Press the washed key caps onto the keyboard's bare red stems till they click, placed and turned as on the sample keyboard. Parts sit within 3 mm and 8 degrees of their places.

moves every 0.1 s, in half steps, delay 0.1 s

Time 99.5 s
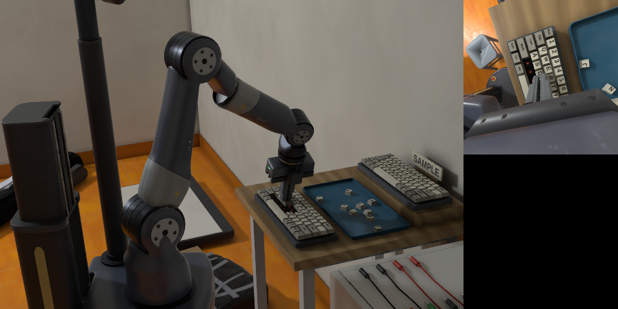C522 R524698658490594533595500530003e475588604

R503486500499502502517
R521476499500514500500
R548476500500532500500
R584482503500556500500
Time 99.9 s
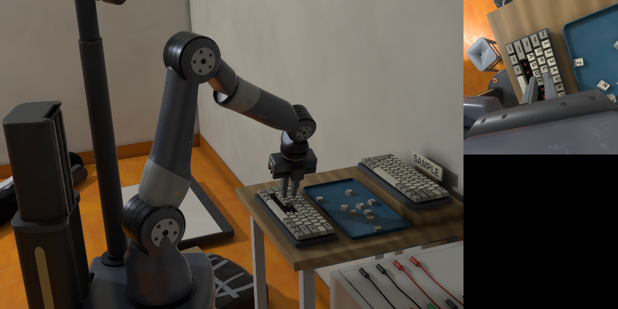C522 R527695658492594533598500522020e474588603

R613488505500576500500
R627494503498586499500
R631498502498588499500
R630502500500586497500
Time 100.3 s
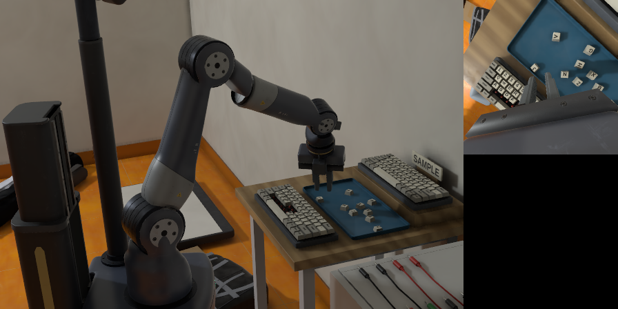C522 R552693659511594532594500466020e481591605

R625506499500584497500
R605512499500572497500
R577516499501554498500
R547514499500534500500
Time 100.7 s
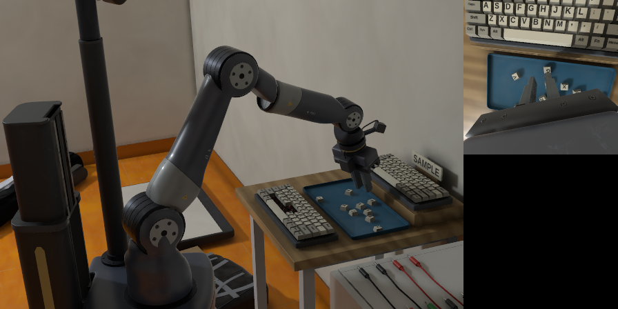C522 R575694659526594522565500424020e493599611

R520508498498514499500
R504500498500504497500
R500498497
hold
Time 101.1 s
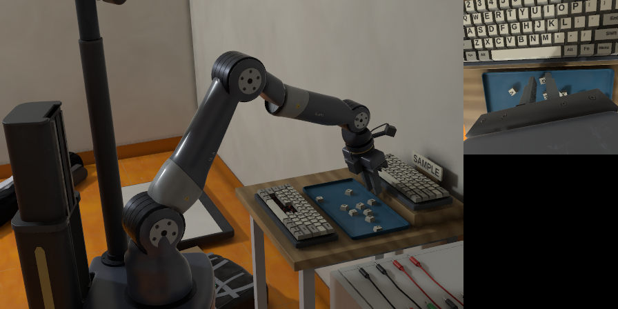C522 R581696659529594518552500414020e497603613

hold
R498498499
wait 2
R498512499
R498524499
R498526499500502500500
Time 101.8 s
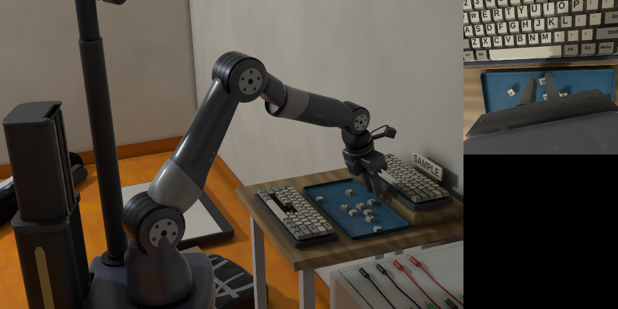C522 R581699659529594518552500415020e498603614

R498520499
R500512497
R500504497500500500492
hold
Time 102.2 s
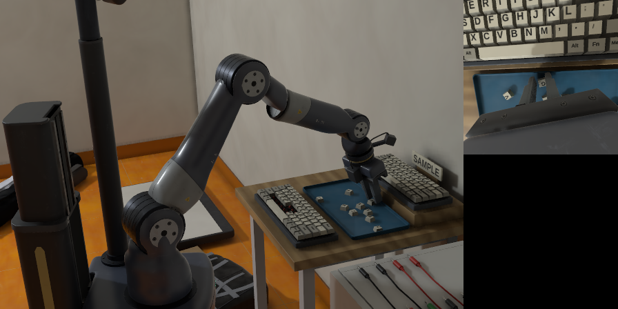C522 R581703659530594517551500414020e499604615

hold
hold
R498496499
R498486499
R497474498500496500500
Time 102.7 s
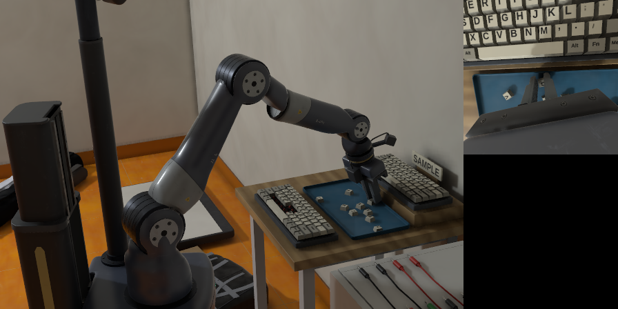C522 R581702659529594517551500414015e499605615

R486464499500480500500
R471460498502462501500
R451466497502434501500
R435474495502410501500
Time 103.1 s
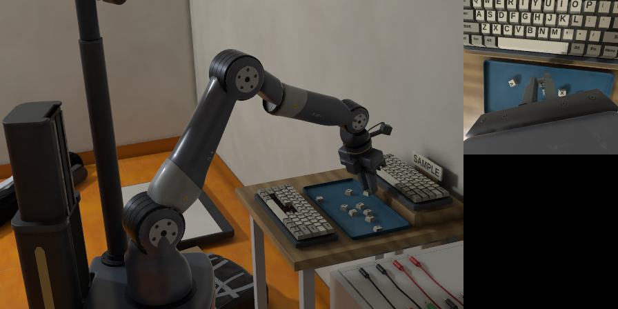C522 R577695659525594523568500427015e496601612

R427482493502398501500
R422490492502394501500
R421496491502390501500
R422498489502390501500
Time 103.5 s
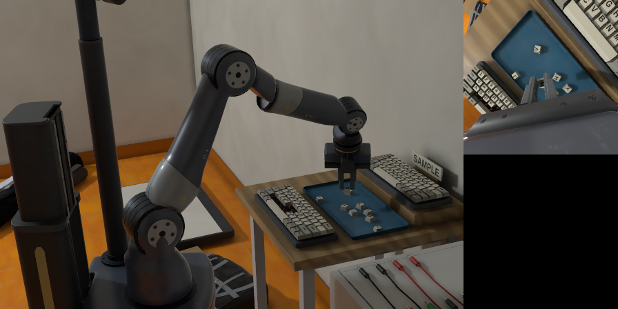C522 R561692658502594534600500495015e492597607

R420500485500388500500
R421498484500390500500
R424498483502392501500
R424500483502392501500
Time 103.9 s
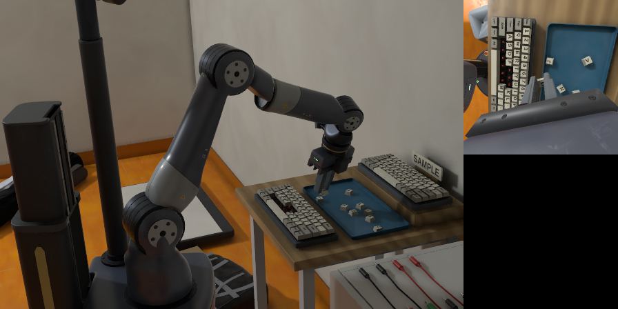C522 R544692655476594524571500570015e491597608

R425502482500390500500
R429504480500392500500
R442506483502410501500
R457506487502432501500
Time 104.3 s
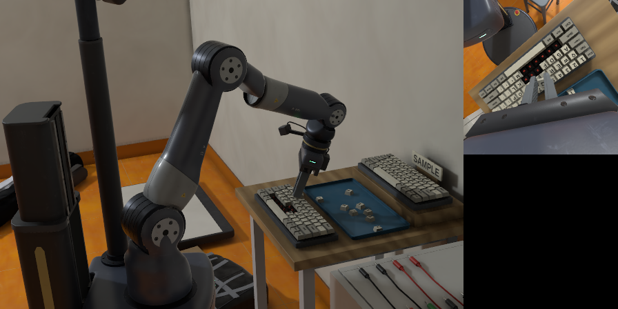C522 R529693652466594499499500600015e487596612

R473504492500456500500
R487502494500480500500
R495502496500494500500
hold
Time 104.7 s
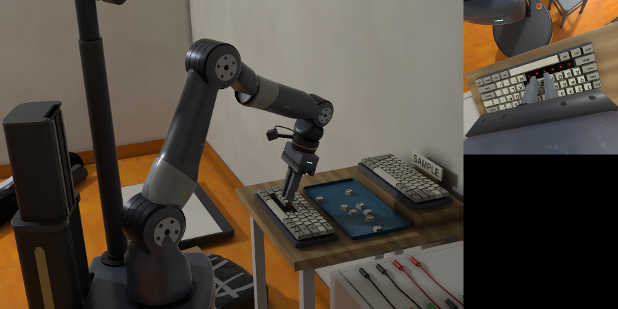C522 R524694650467594490471500596015e484595613

hold
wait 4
R498504499
R497512500
R497514500
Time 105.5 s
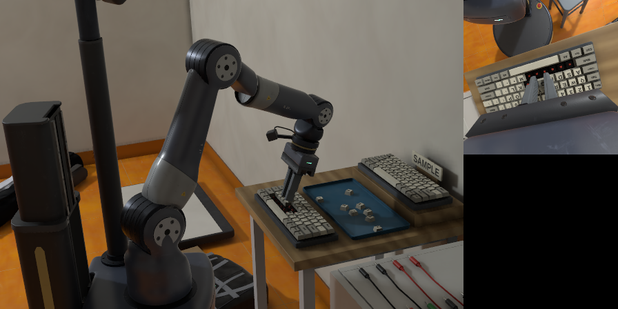C522 R524695650467594490471500596015e484595614

R498512499
R500506497
R500502497500500500503
hold
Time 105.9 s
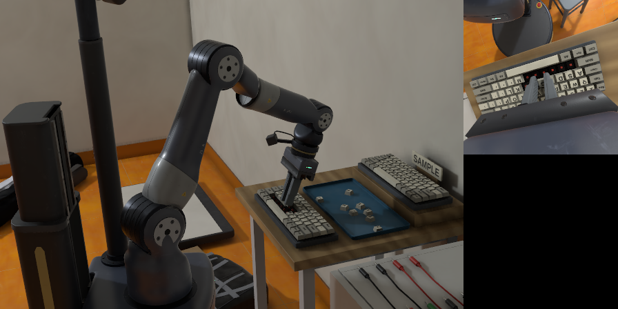C522 R524697650467594490471500596015e485596615

hold
R498492499
R498488499
R498486499
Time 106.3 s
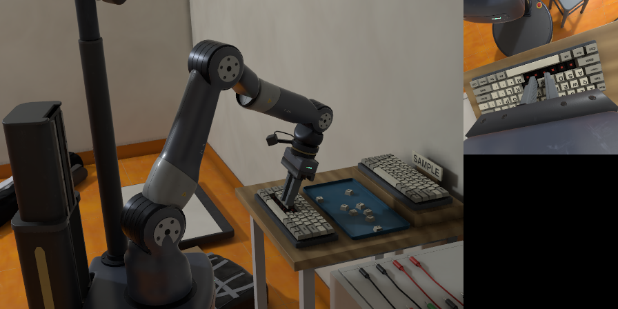C522 R523697650467594490471500596018e485596614

R500490497500500500488
R500494497
hold
hold
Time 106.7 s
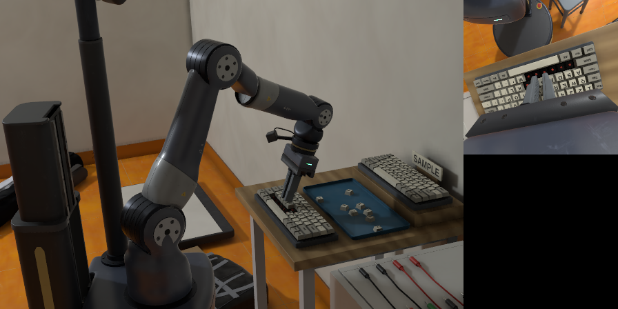C522 R524695650467594490471500596006e485595614

hold
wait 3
R498506499
R498514499
R498520499
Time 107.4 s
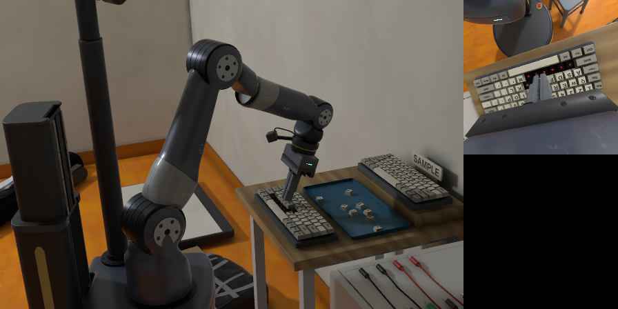C522 R524696650467594490471500596002e485595614

R498518499
R500514497
hold
hold
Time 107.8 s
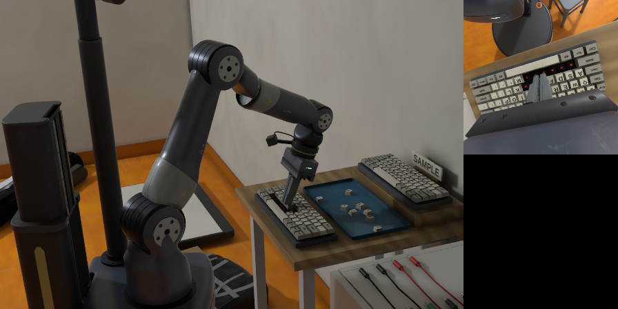C522 R523698651467594490471500596002e486596615

R500498497
R504486498500504500518
R526476503501520498500
R553474504501542498500
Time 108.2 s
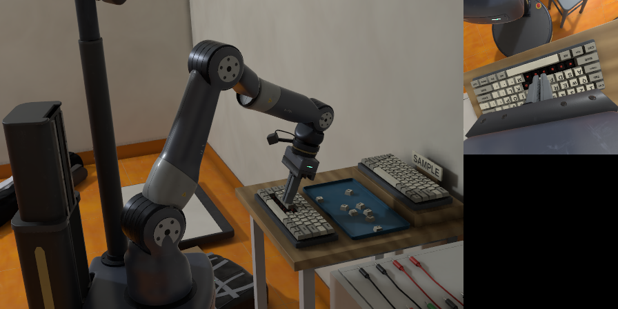C522 R525696651467594491474500597008e486596614

R586482507500568500500
R611490511500586500500
R625496512500596500500
R625500512500596500500
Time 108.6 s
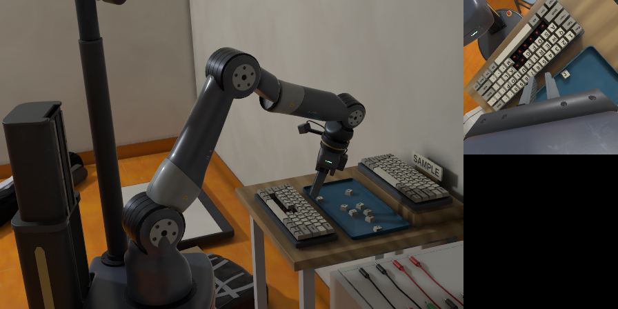C522 R545693653467594510528500596020e494600612

R609510510500582500500
R593518507500570497500
R558516505500544497500
R527510501501522498500
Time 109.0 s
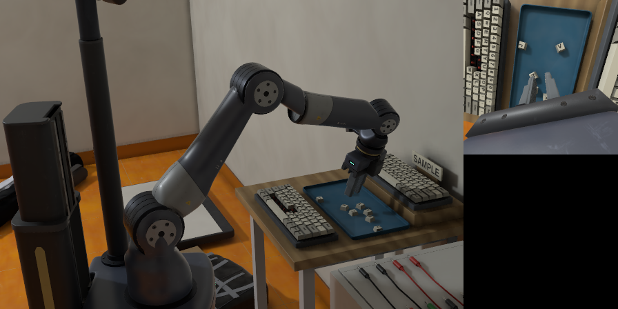C522 R568696655477594526576500565020e507609611

R507504501
R500498500500502500500
hold
hold
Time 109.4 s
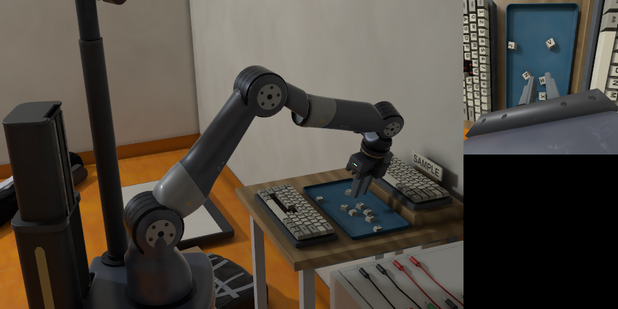C522 R570697655479594527580500560020e508611610

hold
hold
hold
R497498498
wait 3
R498510499
R500524497
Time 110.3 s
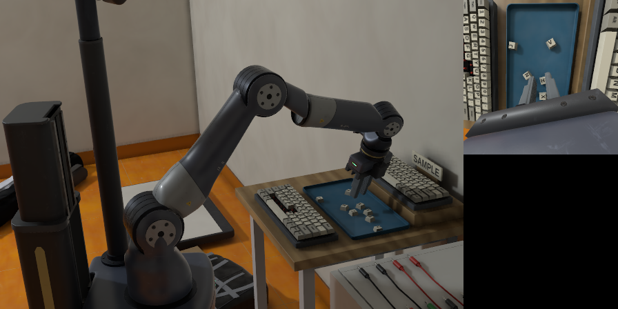C522 R570697655479594527580500561020e508610610

R500526497
R500522497
R497512498
R497504498501500498492
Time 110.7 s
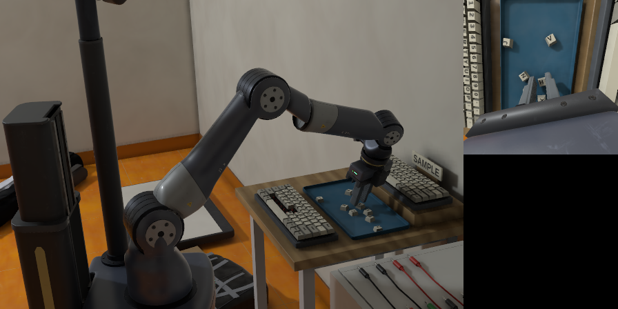C522 R570702655479594527580501561020e510612611

R498498499
hold
hold
R498496499
R498486499
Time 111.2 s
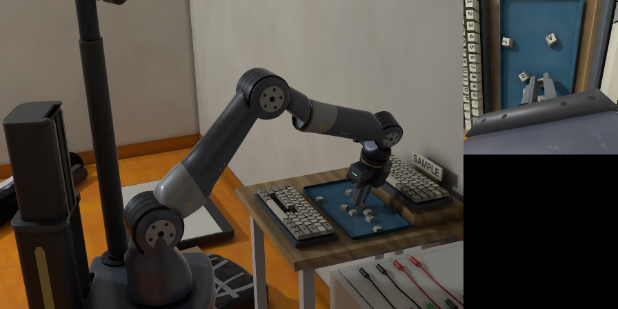C522 R570703655479594528580500561015e510612611

R497474498500504500500
R487466497500516500500
R472462496500534500500
R454466494498560499500
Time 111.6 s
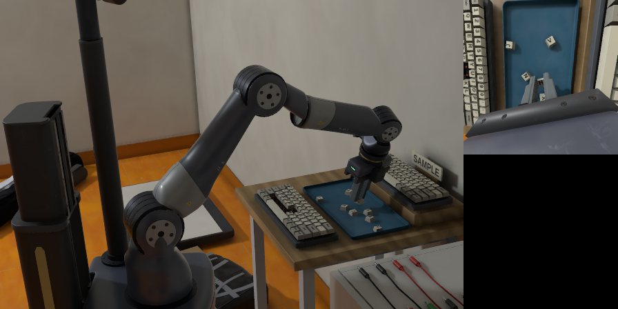C522 R569698655481594529583500556015e507609610

R439472490498584499500
R427484489500596500500
R423492485500604500500
R428496484499598502500
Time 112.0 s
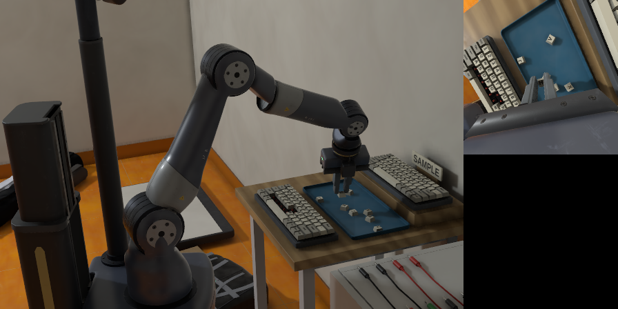C522 R556692654500594534600499501015e489595604

R433500485499590502500
R438502485500586500500
R444502484500578500500
R447504484499572502500
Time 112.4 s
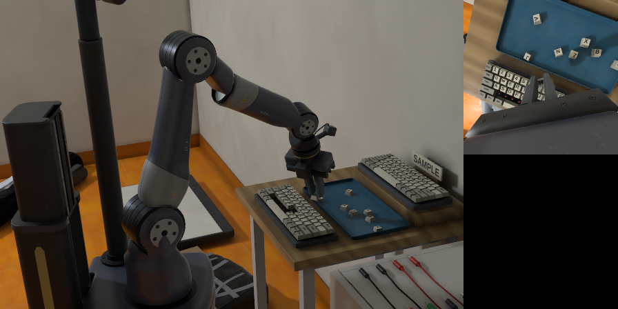C522 R542692650522594527577499437015e470587600

R453506486500566500500
R459508488500558500500
R472506491500540500500
R487502494500520500500
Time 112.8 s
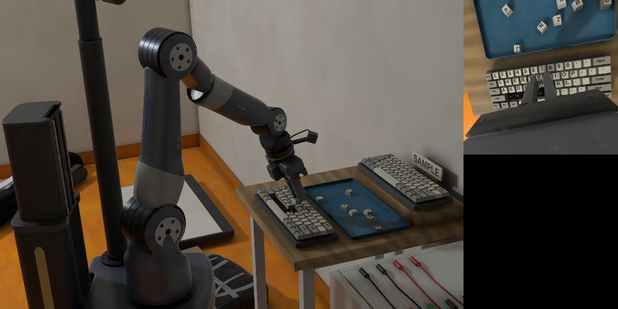C522 R531694648532594513538500408015e462585599

hold
R498500499
hold
hold
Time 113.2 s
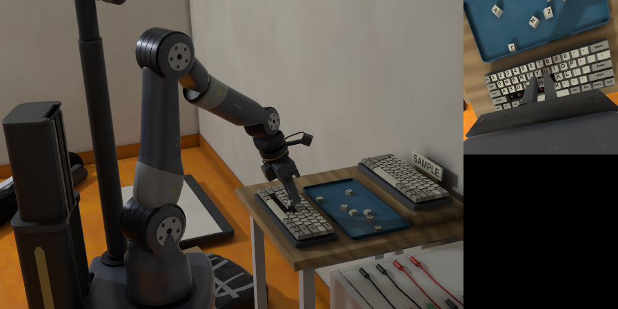C522 R529694647533594510530500405015e461584599

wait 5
R501500498
hold
hold
R500500497
hold
hold
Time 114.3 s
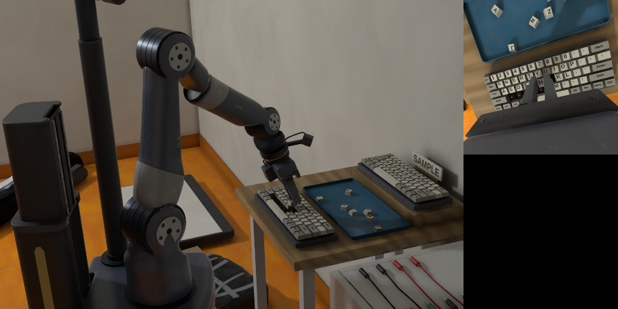C522 R529694647533594510530500405015e461584599

R498504499
R500510500502498501500
R500512500
R501510498
R500508497
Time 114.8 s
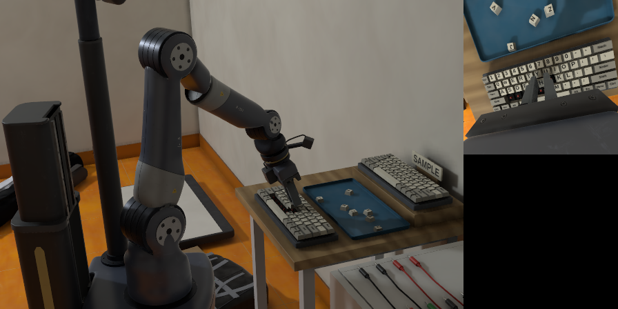C522 R529696647532594511531500405015e462585600

R498504499500500500504
hold
hold
R501494498
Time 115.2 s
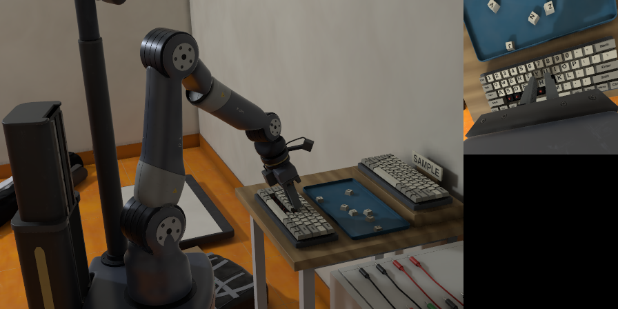C522 R529697647532594511531500405019e463585600

R501488498
R500486497
R497490498500500500488
R498494499
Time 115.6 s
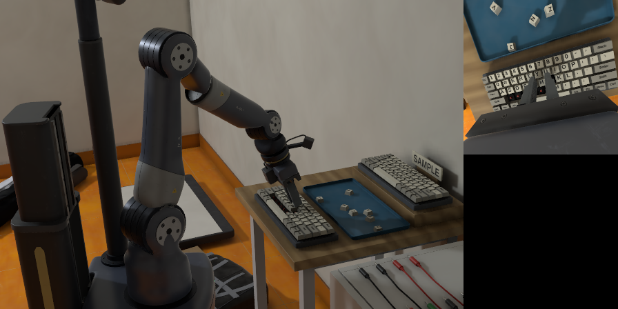C522 R530696647532594511531500405019e462585599

hold
hold
hold
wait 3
R498506499
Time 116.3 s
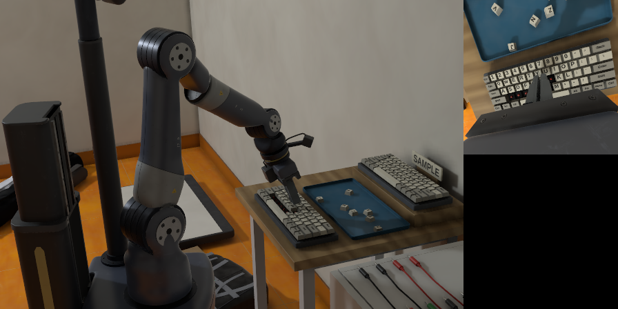C522 R529695647532594511531500405003e461585599

R498514499
R500520497
R500520497
R500514497
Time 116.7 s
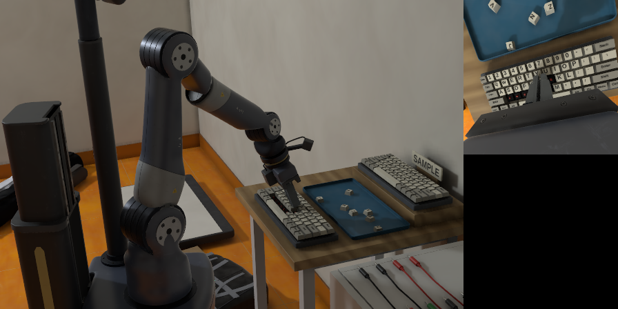C522 R529697647532594511531500405003e463585600

hold
hold
R500500497
R501486498499496502517
R503476505500478500500
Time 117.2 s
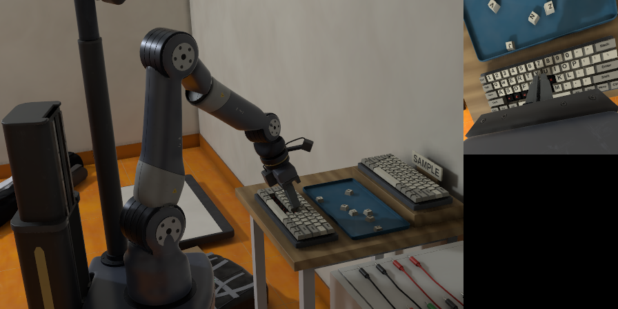C522 R529697647533594511531500405003e463585600

R507476511500458500500
R510484516500440500500
R512490520502426501500
R513494523502420501500
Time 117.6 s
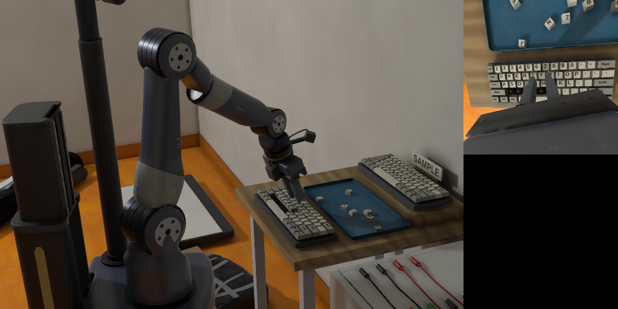C522 R531693650528594519557500418020e462585598

R513496523500416500500
R513498523501412498500
R513498523503404500500
R514498521502396501500
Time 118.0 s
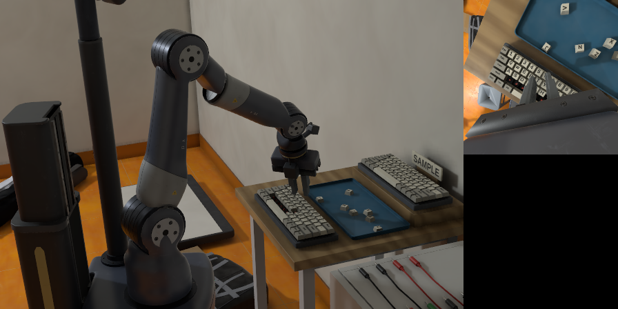C522 R534693655511594532594500467020e469586600

R514500521501388498500
R517502521501386498500
R516504518501388498500
R518506516500388500500
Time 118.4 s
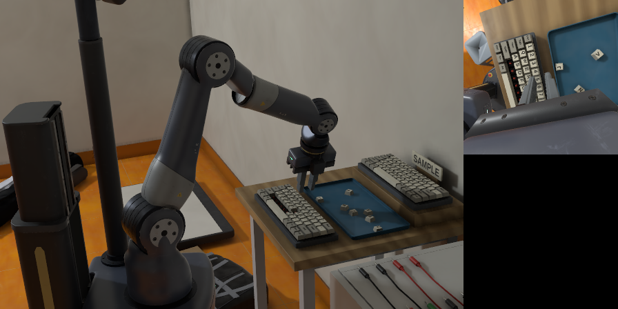C522 R537693660485594531589500545020e483593607

R518508516502388501500
R519510515502392501500
R519512512501402498500
R515510510501418498500
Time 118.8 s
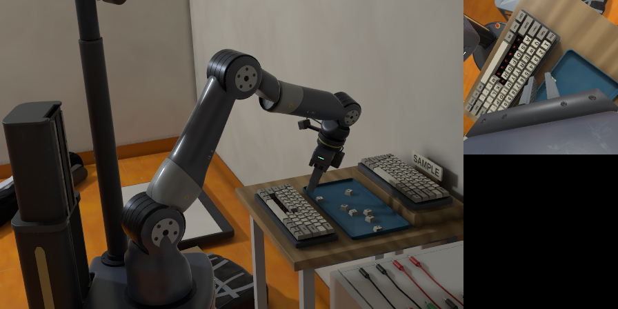C522 R541694663468594512536500593020e496603618

R509506505502446501500
R504502501500474500500
R501500498500490500500
hold
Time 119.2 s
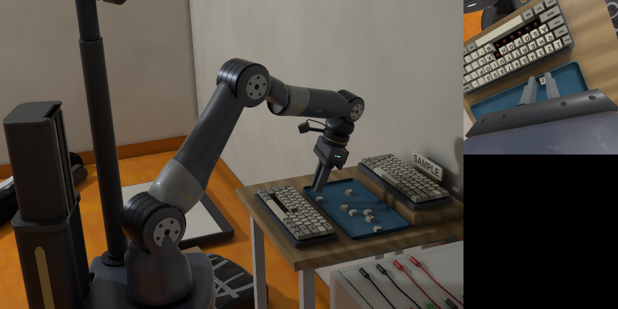C522 R544697665466594494483500598020e500609624

hold
hold
R498498499
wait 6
R498510499
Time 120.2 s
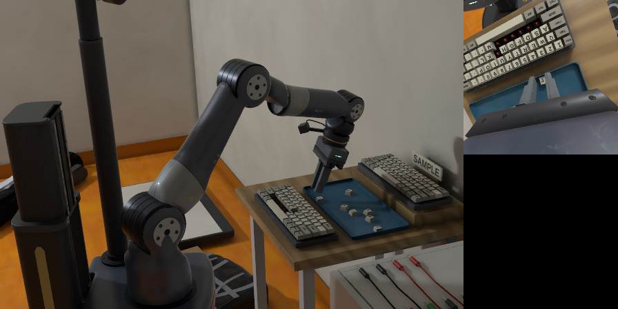C522 R544697665466594493481500598020e500609624

R500524500
R500528500
R498522499
R498512499
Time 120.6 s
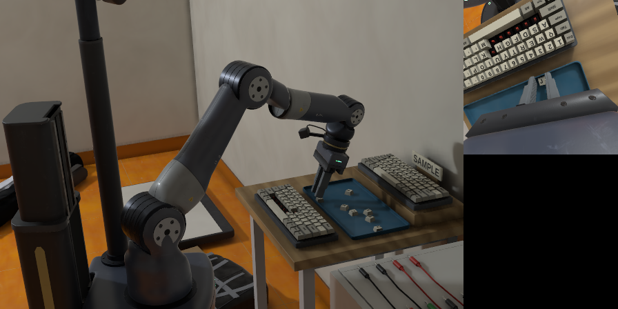C522 R544701666466594493481500598020e501611625

R500504497501498498492
hold
R498498499
hold
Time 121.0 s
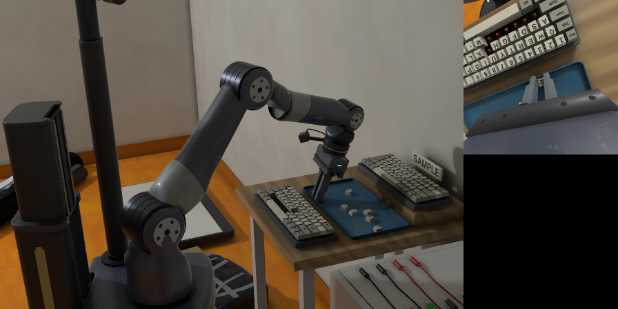C522 R544703665466594494480500598015e501611625

R498496499
R498486499
R497474498500504500500
R495466493500522500500
R489462489500546500500
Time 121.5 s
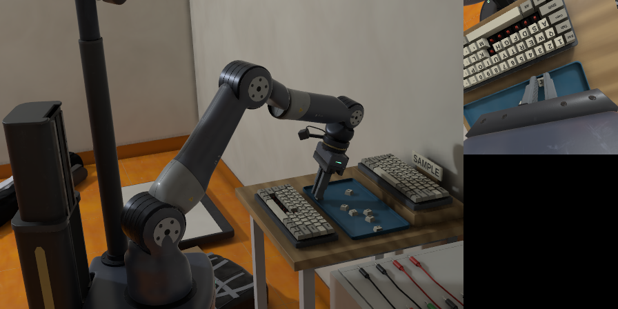C522 R544700666466594494482500598015e501610624

R482466484500574500500
R478472480500598500500
R479482478500608500500
R480490477500610500500
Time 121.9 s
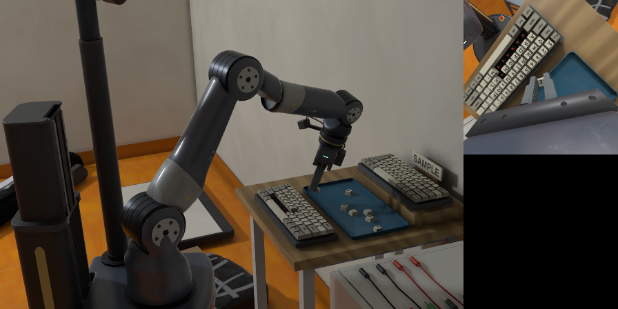C522 R541693663468594512534500594015e495601616

R481496475500610500500
R484496472500612500500
R484498472499610502500
R484500469497610500500
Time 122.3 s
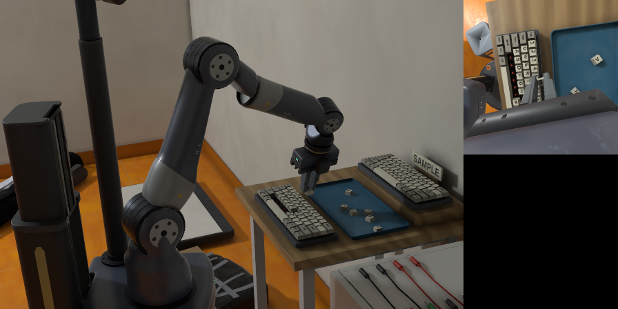C522 R538692657488594532593499537015e482591605

R486502469498604499500
R486502469500602500500
R488504470500592500500
R488504470500588500500
